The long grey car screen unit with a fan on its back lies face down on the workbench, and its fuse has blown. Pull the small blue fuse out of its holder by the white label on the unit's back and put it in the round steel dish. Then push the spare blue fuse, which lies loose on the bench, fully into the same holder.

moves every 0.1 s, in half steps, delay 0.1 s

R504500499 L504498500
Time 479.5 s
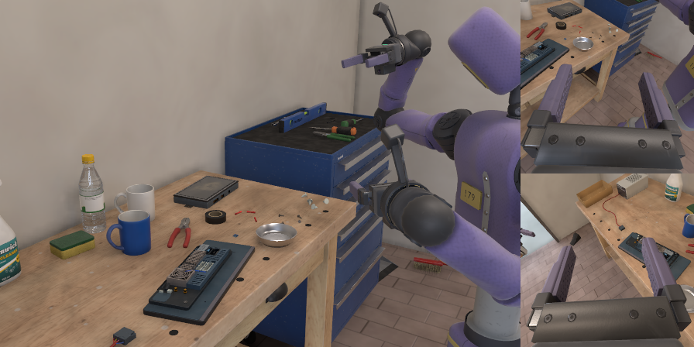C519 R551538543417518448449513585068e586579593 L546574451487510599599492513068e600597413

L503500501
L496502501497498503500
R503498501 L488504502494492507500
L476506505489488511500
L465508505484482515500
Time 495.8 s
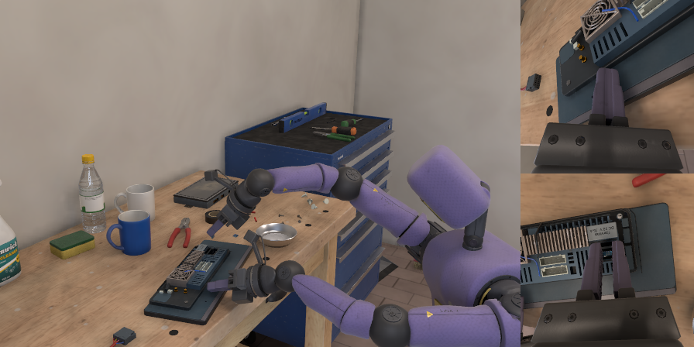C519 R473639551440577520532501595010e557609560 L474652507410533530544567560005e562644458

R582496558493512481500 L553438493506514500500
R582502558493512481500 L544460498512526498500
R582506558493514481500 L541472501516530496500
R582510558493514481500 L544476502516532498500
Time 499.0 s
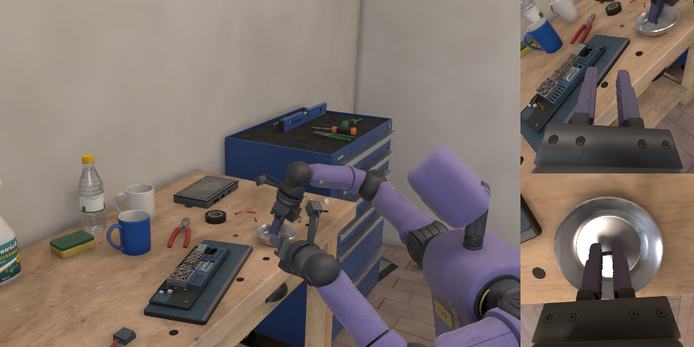C519 R510655579468593518551500586010e577624588 L510626508462513592585544529019e566649436

hold
hold
hold
hold
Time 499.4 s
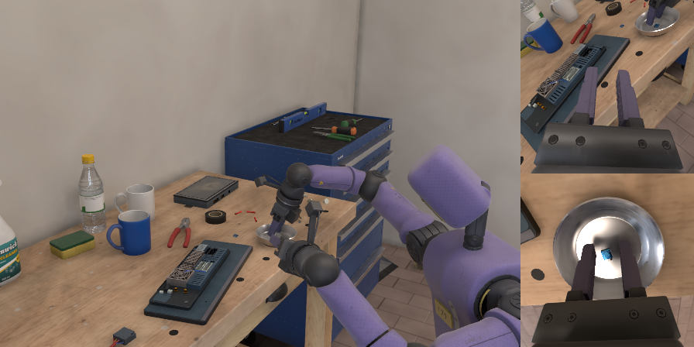C519 R510655579469593518551500586024e577624588 L510626508462513592585544529019e566649436

R504474499501500502500
R498448501501500504500
R476436505504500505500
R448440509505500507500
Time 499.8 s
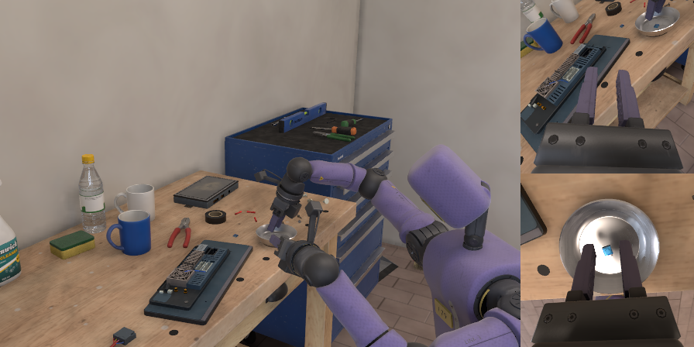C519 R509648579467593519551501586024e576618585 L510626509462513592585544529019e566649436

R426470513505500509500
R417504517505500509500
R424536519
R436556518
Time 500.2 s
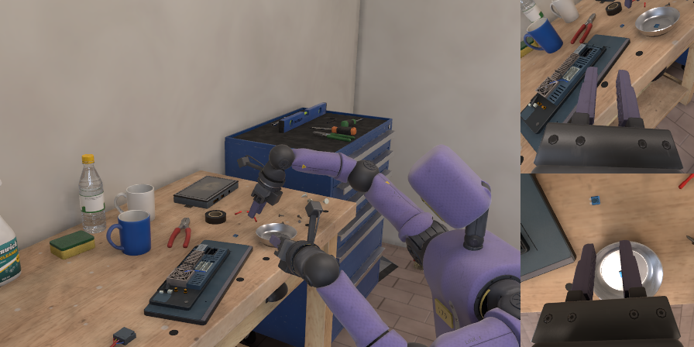C519 R492644583463590522551500586024e563614574 L510626508462513592585544529019e566649436

R456552515501500504500
R476538509
R491520505 L506498498
hold
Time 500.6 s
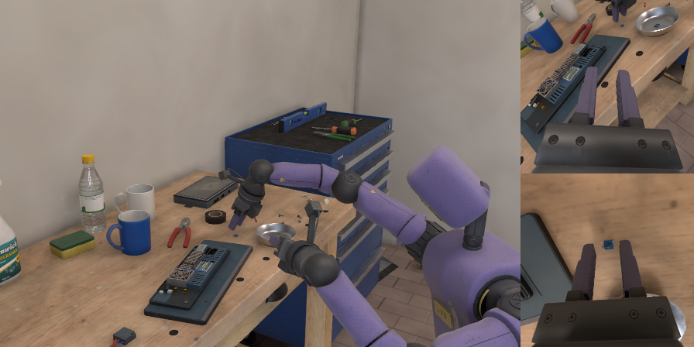C519 R482655586462590522551500586024e557619569 L510626508462514592585544529019e566649436

R506500498
hold
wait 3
R509498496
hold
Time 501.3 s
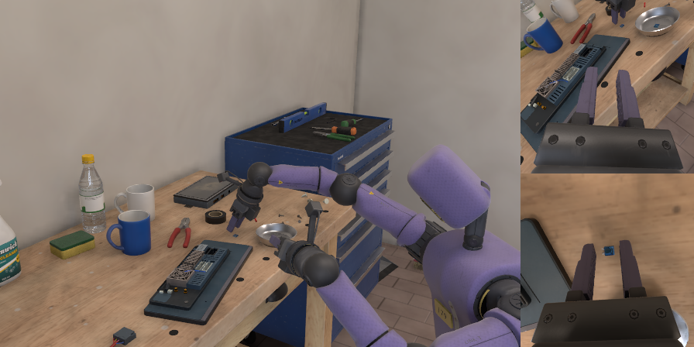C519 R482655586462590522551500586024e557619569 L510627508462513592585544529019e566649436

hold
hold
R507510495
R506520493
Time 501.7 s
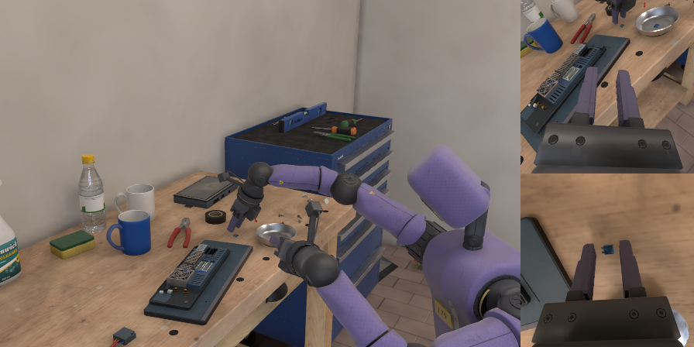C519 R482655586462590522551500586024e557619570 L510626508462513592585544529019e566649436

R507518495
R507512497
R507508497
R506504498
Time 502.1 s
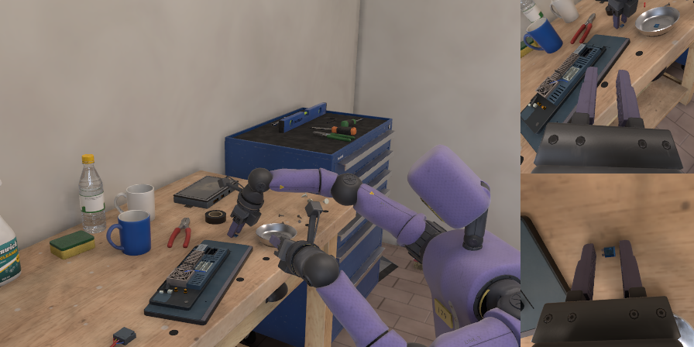C519 R483659585462590522551500586024e558620571 L510626508462513592585544529019e566649436

R506502498
hold
hold
R506502498500500500497
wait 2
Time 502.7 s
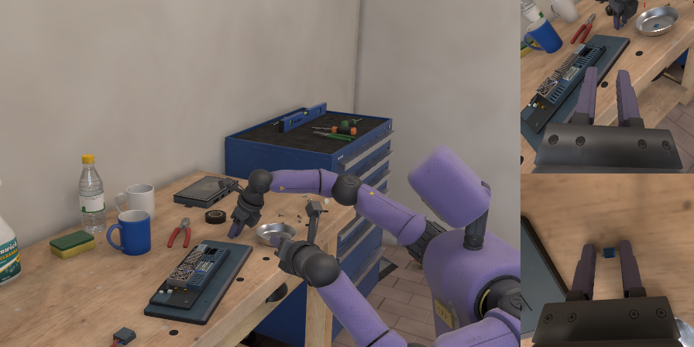C519 R483660585462590523551500586024e558620571 L510626508462513592585544529019e566649436

R505502496499500498497
hold
R505502496500500500497
hold
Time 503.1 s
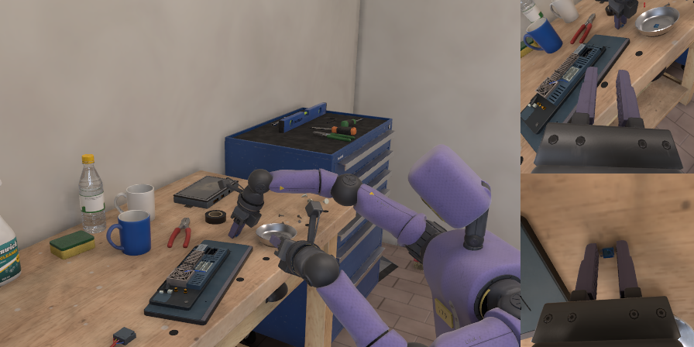C519 R483660585462590523551500586016e557620571 L510627508462513592585544529019e566649436

R506502498500500500497
hold
hold
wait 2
R514478492498496501500
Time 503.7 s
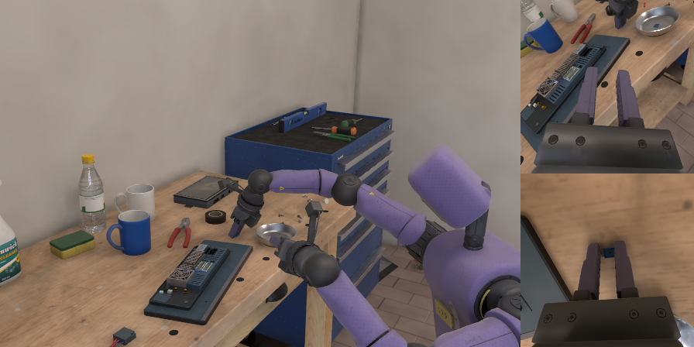C519 R483660585462590523551500586014e557620571 L510626508462513592585544529019e566649436

R524454484495492504500
R533440468493486509500e530486527
R533442453490480512500
R527454442488474513500
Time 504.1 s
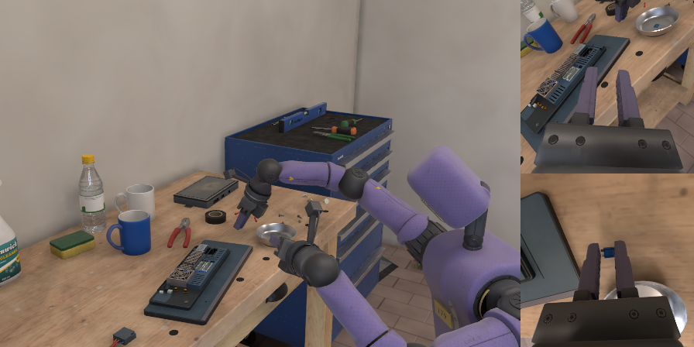C519 R488649579455588514542507590014e565617577 L510626508462513592585544529019e566649436

R522466436487472516500
R521472432485470516500
R522472429484470515500
R522474429484472515500
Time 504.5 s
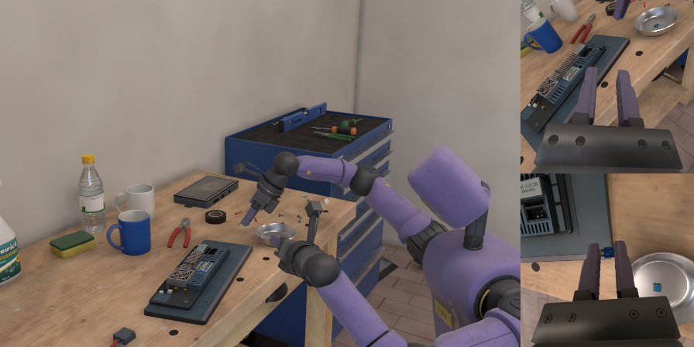C519 R492642565444583494520521596014e571618582 L510626508462513592585544529019e566649436

R522474429485472516500
R521472428485470516500
R521474428485470516500
R524474429485470516500
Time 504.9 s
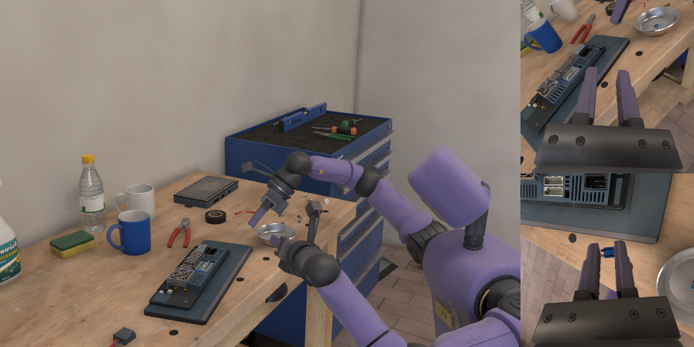C519 R496637549438573473496532595014e574620585 L510626508462513592585544529019e566649436

R524472429485470516500 L503500501
R524472429485470516500 L500500511
R524472429485470516500 L495502521
R524474429484470515500 L491504531
